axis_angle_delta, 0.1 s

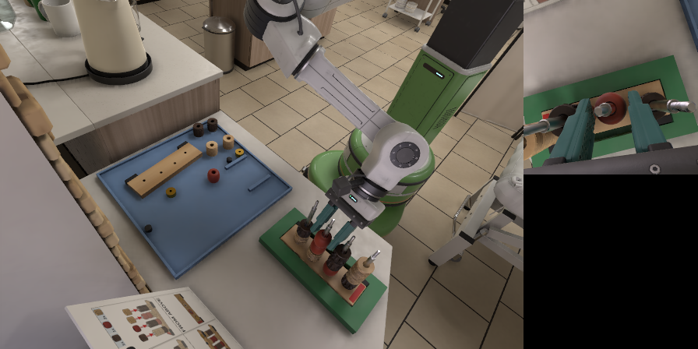R 702 338 844, 49 9 -87, 19 -98 0, 38. Base. Camera 1004 497 1366, -38 -52 -77, -88 47 11

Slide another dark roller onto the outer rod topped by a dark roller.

position: -2.7 -0.6 1.3; rotation: -0.20 0.76 0.62 0.1
base: 0.0 0.0 0.0
